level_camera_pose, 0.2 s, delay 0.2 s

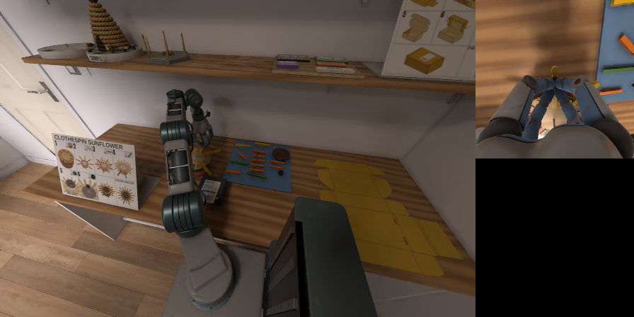R -187 566 709, 6 100 -1, 43 -3 -90, 7, tips 0 -13 158, 14 0 159, 0 13 159, -14 0 157. Base. Head -78 44. Camera 675, 0 69 72, 100 0 0
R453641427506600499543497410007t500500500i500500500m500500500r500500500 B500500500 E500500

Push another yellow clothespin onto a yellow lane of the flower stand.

R454638428506600499544497410022t500491499i509500498m500509499r492500500
